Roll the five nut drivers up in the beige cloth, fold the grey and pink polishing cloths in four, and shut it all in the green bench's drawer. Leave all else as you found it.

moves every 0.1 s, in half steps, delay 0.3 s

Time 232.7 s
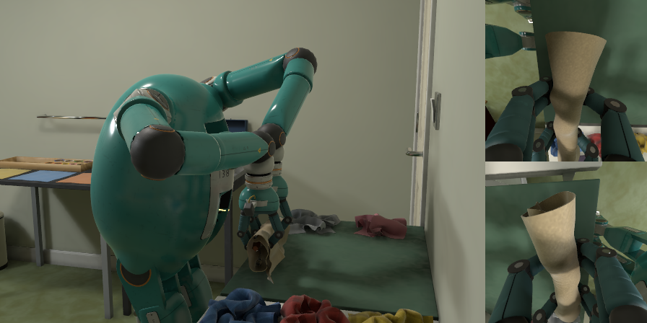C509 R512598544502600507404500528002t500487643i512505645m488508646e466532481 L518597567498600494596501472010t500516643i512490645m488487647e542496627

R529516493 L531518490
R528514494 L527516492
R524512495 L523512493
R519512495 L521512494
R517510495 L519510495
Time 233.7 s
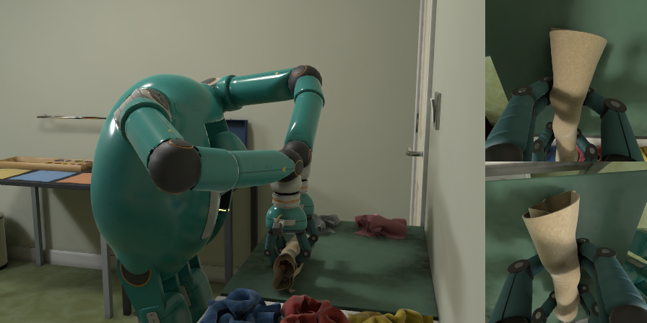C509 R525606540502600507404500528002t500487643i512505645m488508646e471537484 L532605563498600494596501472010t500515643i512491645m488487647e545505628

Lt500493498
hold
R502502499 L502502499
L504504499i500505498m500510496
R504504499 L506506498i500505498
R500500500 L500500500
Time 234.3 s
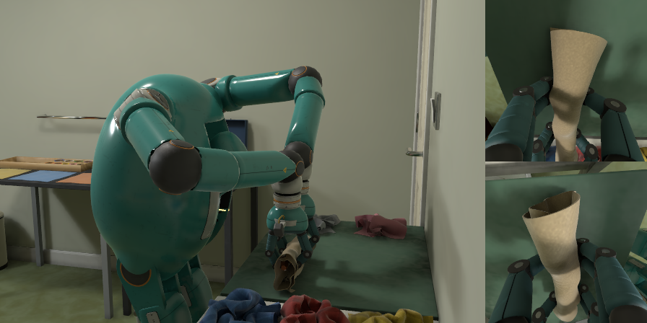C509 R526606540502600507404500528002t500487643i512505645m488508646e472537484 L532605563498600494596501472009t500515643i512491645m488487647e545506628

R498496501 L498498501
hold
hold
R500500500
hold
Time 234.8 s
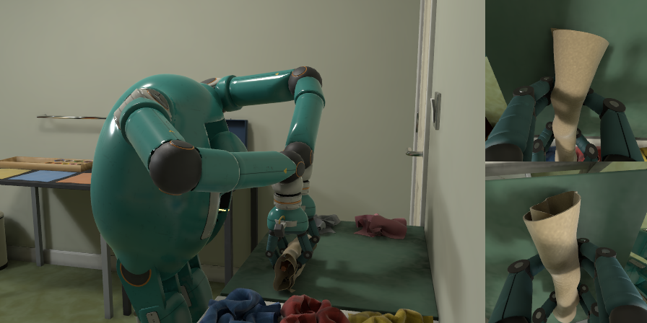C509 R526606540502600507404500528002t500487643i512505645m488508646e472537484 L532605563498600494596501472008t500514643i512492645m488487647e545506628

hold
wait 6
L500498500499500498500
L500500500
R500500500
R500502500
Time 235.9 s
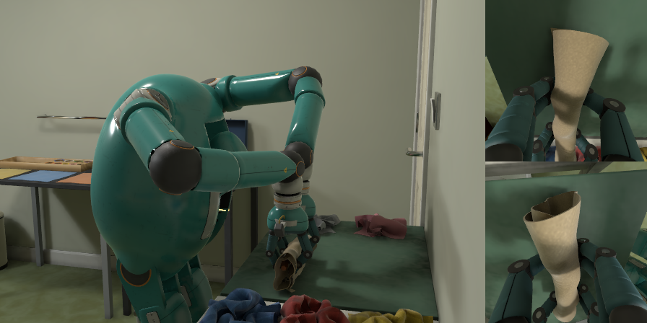C509 R526606540502600507404500528002t500487643i512505645m488508646e472537484 L532605563498600494596500472008t500514643i512492645m488487647e545506628

hold
R501502502 L500502500
R501502502
hold
R500502500
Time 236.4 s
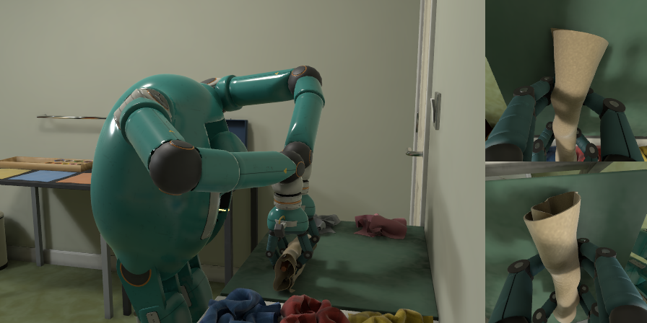C509 R526606540502600507404500528002t500487643i512505645m488508646e472537484 L532606563498600493596500472007t500514643i512492645m488487647e545505627

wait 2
R500498500 L500498500
Rt500501500i500502500m500499500 Lt500499500i500498500m500503498
R500498500t500484503i500521503m500518503 L502498499t500516503i500481503m500485501
R499496498t500468503i500531503m500532502 L502496499t500531503i500464502m500469501
Rt500466501i500536501m500536500 Lt500533501i500464501m500466500
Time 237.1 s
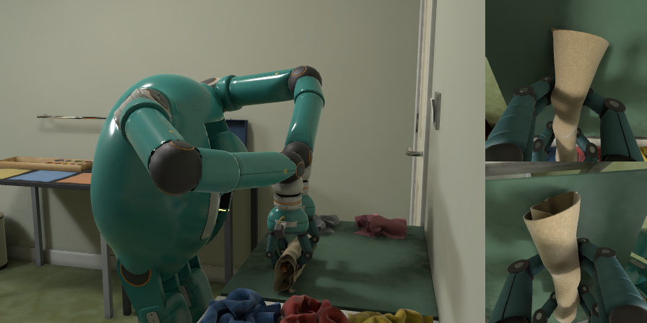C509 R526606540502600507404500528003t500487643i512506645m488508646e472537484 L532605563498600493596500472008t500514643i512492645m488487647e545505627

Rt500474499i500528499m500529498 Li500474499
Rt500489498m500515498 Lt500510499i500488499m500488499
Rt500497500 Lm500496499
hold
Rt500501500
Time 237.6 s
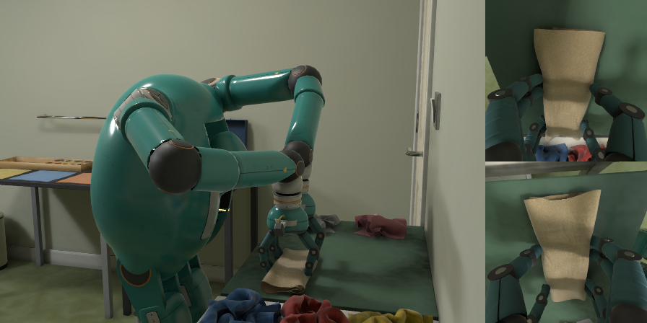C509 R526606540502600507404500528078t500450645i512545647m488547647e471537484 L532605563498600493596500472078t500548645i512454647m488453647e545505628

hold
hold
hold
hold
hold
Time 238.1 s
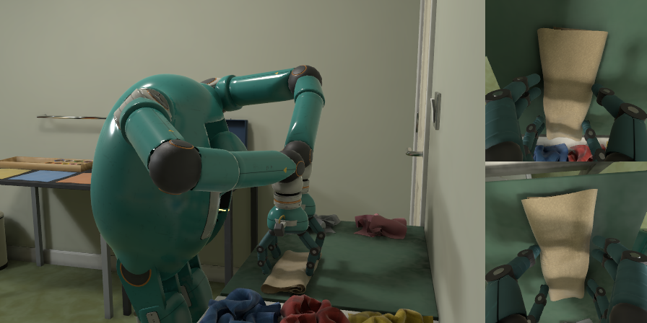C509 R526606540502600507404500528079t500451645i512548647m488548646e471537484 L532605563498600493596500472079t500549645i512453647m488452647e545505628

hold
hold
hold
hold
hold
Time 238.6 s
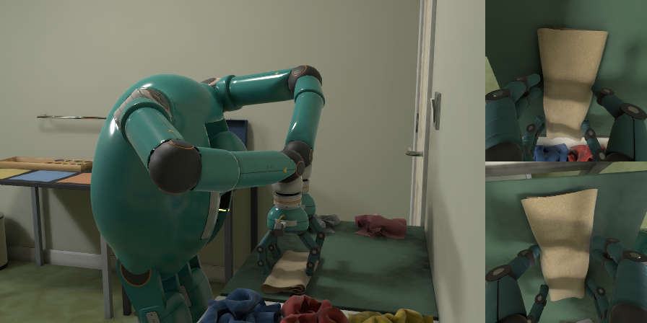C509 R526606540502600507404500528079t500451645i512548647m488548646e471537484 L532605563498600493596500472079t500549645i512453647m488452647e545505628

hold
hold
hold
hold
hold
